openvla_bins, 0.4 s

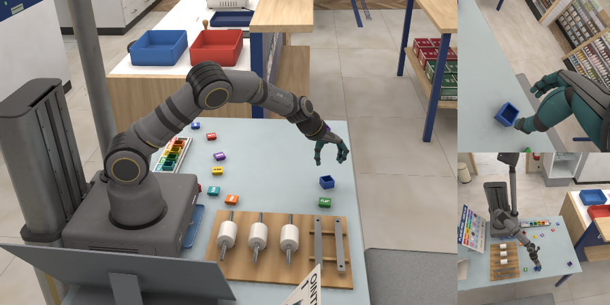R 296 23 1396, 5 86 52, 97 -16 18, 52, tips 12 7 104, 18 72 105, 3 72 105. Base. Camera 1682, -5 -86 -51

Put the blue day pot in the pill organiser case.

129 158 146 126 126 128 142 129 131 128 128 126 128 128 126 128 128 128 128
